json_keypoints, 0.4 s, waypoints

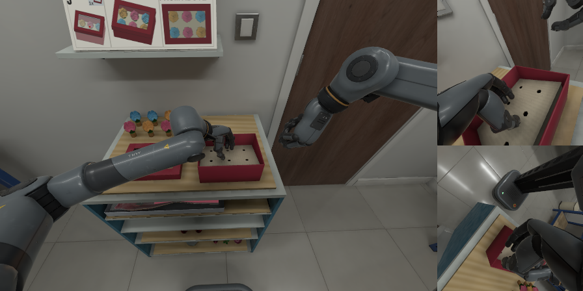R 503 -221 203, 71 27 -65, -70 31 -64, 22, tips 17 28 123, 25 66 124, 6 66 125, -13 40 66. L 535 -43 89, -7 -23 -97, -87 49 -5, 36, tips 16 -20 123, 26 -73 125, 6 -73 124, -13 -40 66. Base. Head -2 45. Camera 132 -3 522, 71 -2 -71, -3 -100 0
{"right": {"points": [417.6, -253.8, 280.2, 517.8, -227.8, 216.1, 488.4, -215.0, 189.0], "thumb": [16.6, 27.7, 123.3], "index": [25.3, 66.1, 124.4], "middle": [5.6, 66.0, 124.8], "ring": [-13.1, 40.4, 66.4]}, "left": {"points": [544.3, -14.8, 205.5, 511.1, -29.0, 87.7, 559.7, -56.8, 90.6], "thumb": [16.5, -20.5, 123.3], "index": [25.9, -73.0, 124.8], "middle": [5.6, -73.1, 124.2], "ring": [-13.1, -40.2, 66.5]}, "base": [0.0, 0.0, 0.000], "head": [-0.034, 0.785]}

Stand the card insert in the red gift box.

{"right": {"points": [417.3, -253.7, 280.2, 517.5, -227.6, 215.9, 488.2, -214.9, 189.1], "thumb": [16.6, 27.0, 123.3], "index": [25.4, 66.2, 124.4], "middle": [5.6, 65.1, 124.8], "ring": [-13.3, 40.3, 65.9]}, "left": {"points": [543.3, -14.3, 179.3, 510.7, -29.0, 61.5, 559.0, -56.3, 64.6], "thumb": [16.8, -20.1, 123.2], "index": [26.0, -72.6, 124.0], "middle": [5.6, -73.2, 124.2], "ring": [-13.3, -40.3, 66.3]}, "base": [0.0, 0.0, 0.001], "head": [-0.027, 0.786]}
